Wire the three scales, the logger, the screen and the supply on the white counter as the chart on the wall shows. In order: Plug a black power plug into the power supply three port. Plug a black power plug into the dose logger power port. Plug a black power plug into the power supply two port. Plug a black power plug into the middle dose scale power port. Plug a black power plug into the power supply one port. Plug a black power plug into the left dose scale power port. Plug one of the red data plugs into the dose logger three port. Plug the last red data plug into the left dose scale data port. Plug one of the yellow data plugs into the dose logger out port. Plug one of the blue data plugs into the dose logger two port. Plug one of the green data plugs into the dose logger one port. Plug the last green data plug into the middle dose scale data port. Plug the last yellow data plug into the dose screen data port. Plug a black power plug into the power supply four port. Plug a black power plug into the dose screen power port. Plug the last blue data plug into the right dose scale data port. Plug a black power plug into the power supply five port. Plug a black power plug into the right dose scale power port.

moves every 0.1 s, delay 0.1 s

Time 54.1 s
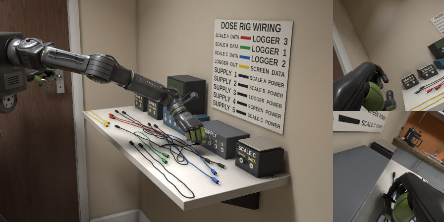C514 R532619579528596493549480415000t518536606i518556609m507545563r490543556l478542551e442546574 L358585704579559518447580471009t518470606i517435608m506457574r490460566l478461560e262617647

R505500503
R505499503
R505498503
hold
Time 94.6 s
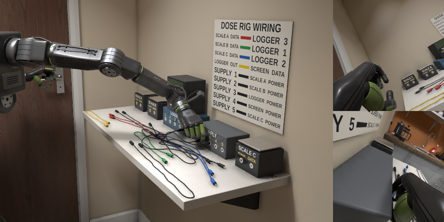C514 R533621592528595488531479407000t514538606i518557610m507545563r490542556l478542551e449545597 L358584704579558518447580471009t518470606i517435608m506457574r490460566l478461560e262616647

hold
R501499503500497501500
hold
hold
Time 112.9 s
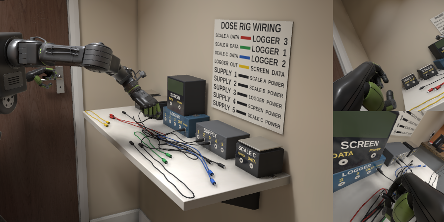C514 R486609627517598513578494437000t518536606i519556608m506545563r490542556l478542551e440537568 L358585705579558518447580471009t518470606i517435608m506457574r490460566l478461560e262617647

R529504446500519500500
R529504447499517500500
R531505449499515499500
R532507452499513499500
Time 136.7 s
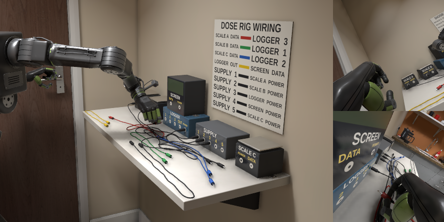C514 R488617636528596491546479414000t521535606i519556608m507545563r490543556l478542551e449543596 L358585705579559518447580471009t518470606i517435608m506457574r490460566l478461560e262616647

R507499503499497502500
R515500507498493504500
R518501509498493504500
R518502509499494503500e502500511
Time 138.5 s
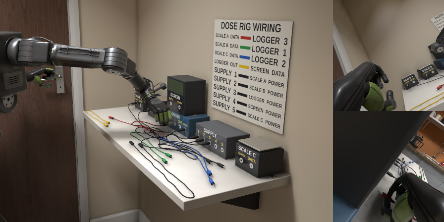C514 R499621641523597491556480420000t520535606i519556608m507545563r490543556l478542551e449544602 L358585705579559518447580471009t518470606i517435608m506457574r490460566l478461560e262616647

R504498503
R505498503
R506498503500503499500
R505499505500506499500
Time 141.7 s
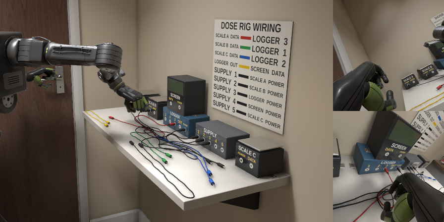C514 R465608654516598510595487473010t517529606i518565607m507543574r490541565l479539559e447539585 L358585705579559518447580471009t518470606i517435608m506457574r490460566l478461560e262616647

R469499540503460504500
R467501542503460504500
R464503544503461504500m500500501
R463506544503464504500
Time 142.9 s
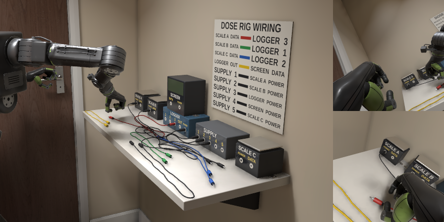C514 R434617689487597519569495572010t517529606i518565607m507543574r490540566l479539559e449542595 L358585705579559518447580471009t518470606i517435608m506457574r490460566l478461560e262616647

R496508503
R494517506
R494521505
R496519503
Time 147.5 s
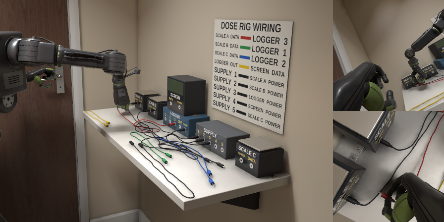C514 R441617723485568572533572439000t518537606i519556608m507545563r490543556l478542551e445550630 L358585705579559518447580471009t518470606i517435608m506457574r490460566l478461560e262616646

hold
R507499504500499499500
R516499508501498499500
R519499511501498499500
R518501511500498499500
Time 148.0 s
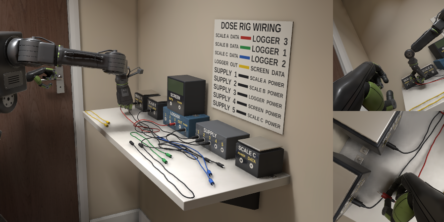C514 R446617725484567572534572440000t518537606i519556608m507545563r490543556l478542551e444550632 L358585705579559518447580471009t518470606i517435608m506457574r490460566l478461560e262616646

R515503509
R512504506
R509503503
R506502503
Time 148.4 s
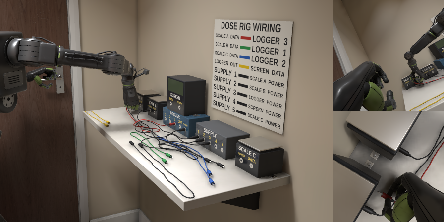C514 R453619729483568571536572440000t518537606i519556608m507545563r490543556l478542551e442551636 L358585705579559518447580471009t518470606i517435608m506457574r490460566l478461560e262616646

R505500503501500499500t502522484i505477480
R504498502
R503498501
R501497500500500500500
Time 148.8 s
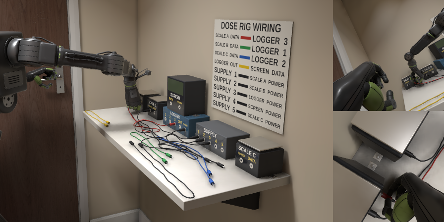C514 R455620730483568572536572441000t518537606i519556608m507545563r490543556l478542551e441552638 L358585705579559518447580471009t518470606i517435608m506457574r490460566l478461560e262616646

R500497500
hold
hold
R503497502499503502500
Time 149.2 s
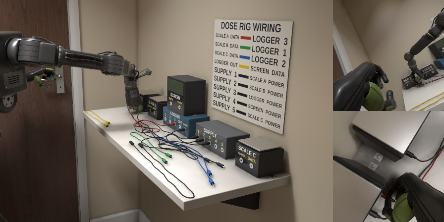C514 R455620730483568572536572441000t518537606i519556608m507545563r490543556l478542551e441552638 L358585705579559518447580471009t518470606i517435608m506457574r490460566l478461560e262616646

R506496504498505504500
R508496505498506504500
R509496505498506504500
R511496506498506504500
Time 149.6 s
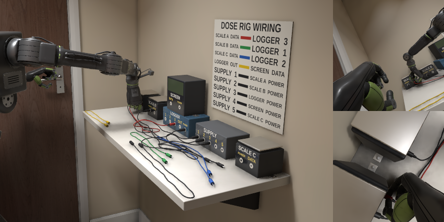C514 R456620732484569570528572436000t517537605i519557608m507545563r490543556l478542551e439553641 L358585705579558518447580471009t518470606i517435608m506457574r490460566l478461560e262616646

R512495507499505504500t505522484i505477482
R511496506500503502500
hold
R505497502502497497500
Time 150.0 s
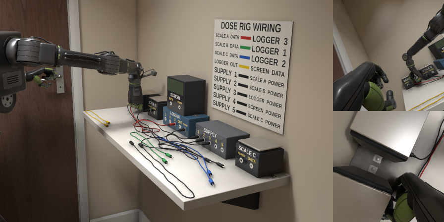C514 R458620733484570569521571433000t513538605i519558608m507545563r490543556l478542551e437553646 L358585704579558518447580471009t518470606i517435608m506457574r490460566l478461560e262616647

R502497500503494494500
R502497499503496495500
R502497500
hold
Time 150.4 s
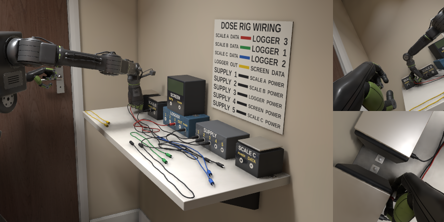C514 R458620732484569571528572436000t514538605i519557608m507545563r490543556l478542551e439553643 L358585705579559518447580471009t518470606i517435608m506457574r490460566l478461560e262616647

R502497501500499500500
hold
hold
R500497499t505517489i504481487
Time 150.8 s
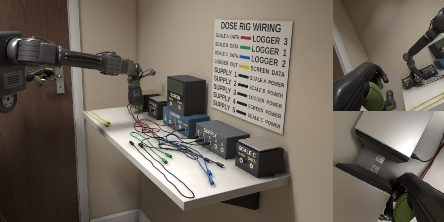C514 R458620732484569571528572436000t514538605i519557608m507545563r490543556l478542551e439553643 L358585705579558518447580471009t518470606i517435608m506457574r490460566l478461560e262616647

R499497498t501506497i501493497
R499497498t500499500i500501500
Rt500497500i500503500
Rt500495500i500505500
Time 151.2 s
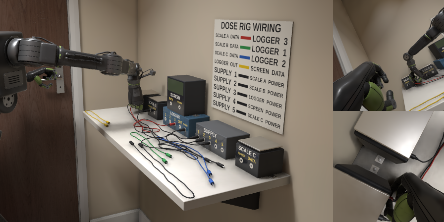C514 R458620732484569571528572437000t514536606i518558609m507545563r490543556l478542551e439553642 L358585705579559518447580471009t518470606i517435608m506457574r490460566l478461560e262616647

R496497498t501492500i499507499m500499505r500498504l500499502
R488489494t502494501m500499506l500498505
R479480488500499499500t502497501i499503499m500500506r500498507l500499504
R467476478501493497500t502500501i500500499m499500506r500500504e514486472
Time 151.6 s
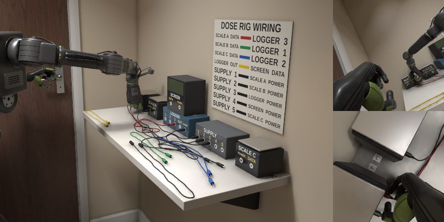C514 R455617730484569571529572437010t516529606i518565608m507544567r490541559l478540554e440552640 L358585705579559518447580471009t518470606i517435608m506457574r490460566l478461560e262616646

R459476469502484493500i500499500m499500505r500500502l501499503e515485464
R463475462503474489500t501500500m500499505r500500502l501499504e514486457
R471474458504467486500m500500502r500500502l501499503e512486451
R480475458504464484500m500500501r500500502
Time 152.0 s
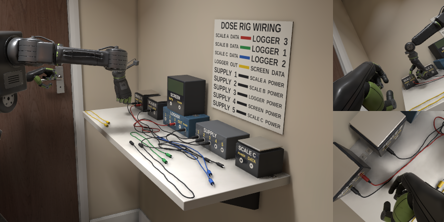C514 R440606716473569567554569451010t517530606i517565608m506543573r490541563l479539558e447545624 L358585705579559518447580471009t518470606i517435608m506457574r490460566l478461560e262616646

R485475460505462483500m500500501r500500502l500500501
R489476464505462484500
R492476466504463484500r500499501
R495475467505463483500
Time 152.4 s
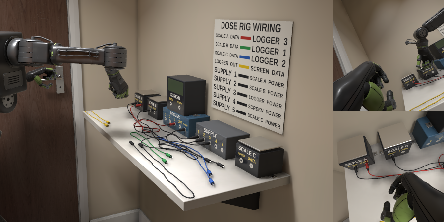C514 R435596699457573553585553496010t517529606i517565608m506543574r490541565l479539560e449541602 L358585705579558518447580471009t518470606i517435608m506457574r490460566l478461560e262616647

R498475468505463483500
R501474468505463483500
R503473469505463484500
R503473468504463483500e485499461
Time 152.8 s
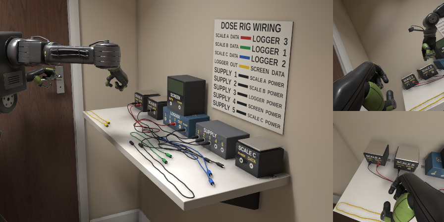C514 R435586684453582533583529547010t518529606i517565608m506543574r490540566l479539560e446537582 L358585705579559518447580471009t518470606i517435608m506457574r490460566l478461560e262616647

R502473468505463483500e482501464
R500472466505462483500
R498471463504462483500
R496468459504463483500
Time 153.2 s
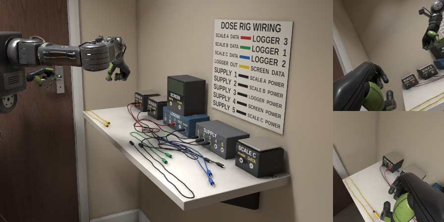C514 R436575669461591515550507587010t518529606i517565608m506543574r490540566l479539560e439536566 L358585705579559518447580471009t518470606i517435608m506457574r490460566l478461560e262616647

R494468458505465484500e482511477
R494473463504473488500
R495480472502482492500
R497489485500490496500
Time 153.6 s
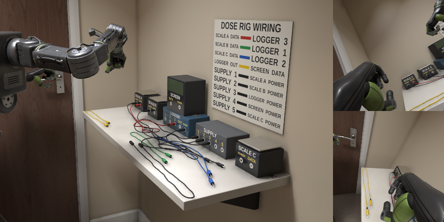C514 R435562652476597508508494600010t518529606i517565608m506543574r490540566l479539560e431540555 L358585704579558518447580471009t518470606i517435608m506457574r490460566l478461560e262616647

hold
hold
hold
hold
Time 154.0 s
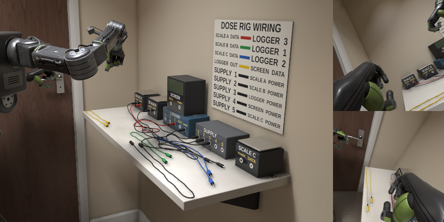C514 R435561649478597506502494600010t518529606i517565608m506543574r490540566l479539560e430540553 L358585705579559518447580471009t518470606i517435608m506457574r490460566l478461560e262616647

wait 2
R499500501
hold
R499499501
hold
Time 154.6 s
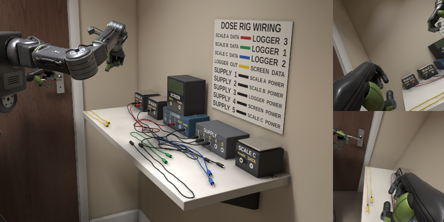C514 R435561650478597506502494600010t518529606i517565608m506543574r490540566l479539560e430540554 L358585704579559518447580471009t518470606i517435608m506457574r490460566l478461560e262616647

hold
B500498499
B500495495
B499490489
B498484484
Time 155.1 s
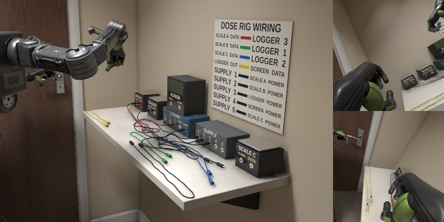C514 R437561648478597506503494600010t518529606i517565608m506543574r490540566l479539560e430540553 L360585704579558517447580472009t518470606i517435608m506457574r490460566l478461560e263616647

B498478479
B498474474
B498469468
B497464464
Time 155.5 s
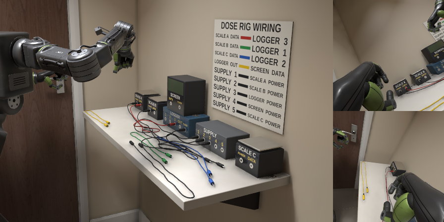C514 R448561636478597508510494599010t518529606i517565608m506543574r490540566l479539560e435540542 L376585696580558511445580475009t518470606i517435608m506457574r490460566l478461560e274616646

B496460459
B495456455
B495453452
B494449449
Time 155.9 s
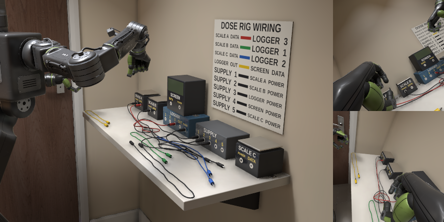C514 R467561611480597510522494597010t518529606i517565608m506543574r490540566l479539560e441540522 L403585681581558501443580483009t518470606i517435608m506457574r490460566l478461560e294616645

B494446445
B494444443
B493443442
B493440440
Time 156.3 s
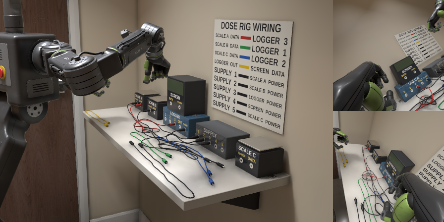C514 R487561576481597514538494592010t518529606i517565608m506543574r490540566l479539560e446540493 L435585655580559487440580493009t518470606i517435608m506457574r490460566l478461560e321616638

B493439438
B493439438
B492439438
B493440438
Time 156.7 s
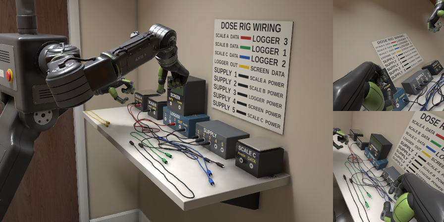C514 R502561533484597517555494583010t518529606i517565608m506543574r490540566l479539560e446540459 L466585621576559473440580504009t518470606i517435608m506457574r490460566l478461560e350616625

B493441440
B493442441
B493444443
B494447445
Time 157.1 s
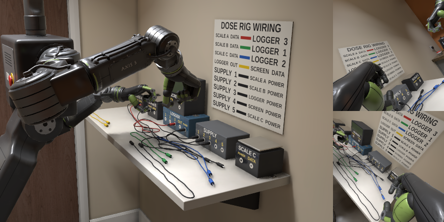C514 R508561489488597520569494572010t518529606i517565608m506543574r490540566l479539560e439540426 L488585582570559459442580515009t518470606i517435608m506457574r490460566l478461560e375616607

B495449448
B495452452
B495455455
B496460459
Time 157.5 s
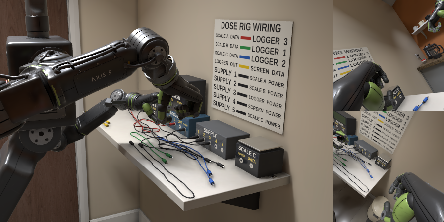C514 R506561452491597521579494560010t518529606i517565608m506543574r490540566l479539560e429540400 L502585547563559449445580523009t518470606i517435608m506457574r490460566l478461560e395616588

B497464463
B497469468
B498473473
B498478478
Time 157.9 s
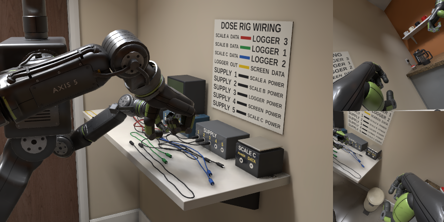C514 R502561426493597522586494552010t518529606i517565608m506543574r490540566l479539560e419540382 L508585521557559442448580529009t518470606i517435608m506457574r490460566l478461560e406616573

B499484484
B499490489
B500495495
hold
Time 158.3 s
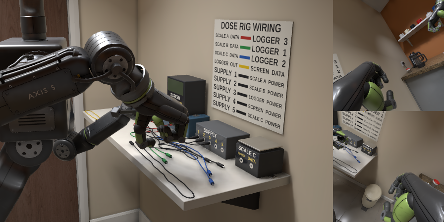C514 R499561416494597523588494548010t518529606i517565608m506543574r490540566l479539560e414540374 L509585510554559440449580532009t518470606i517435608m506457574r490460566l478461560e411616566

hold
hold
hold
hold
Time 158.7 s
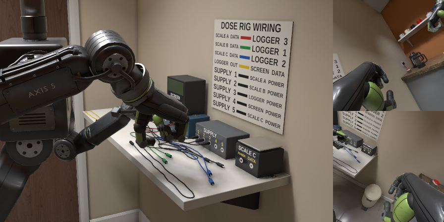C514 R500561416494597522588494548010t518529606i517565608m506543574r490540566l479539560e413540373 L509585511554558440449580531009t518470606i517435608m506457574r490460566l478461560e412616565

hold
hold
hold
hold
hold
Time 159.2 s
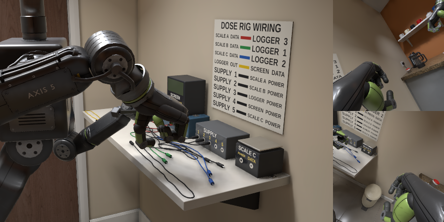C514 R499561416494597522588494548010t518529606i517565608m506543574r490540566l479539560e413540373 L509585510554558440449580532009t518470606i517435608m506457574r490460566l478461560e412616565

L499500500501501500500
L499501499502503500500e505499509
L498502498503504499500e507497515
L498503499504505499500e508496519
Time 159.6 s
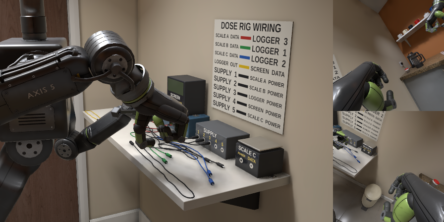C514 R499561416494597522588494548010t518529606i517565608m506543574r490540566l479539560e413540373 L509585509553560440450579535009t518470606i517435608m506457574r490460566l478461560e413616567

L498504500506505499500e511495522
L497507501507506500500e512493526
L497509503508507501500e513490531
L497511505509507501500e514486534
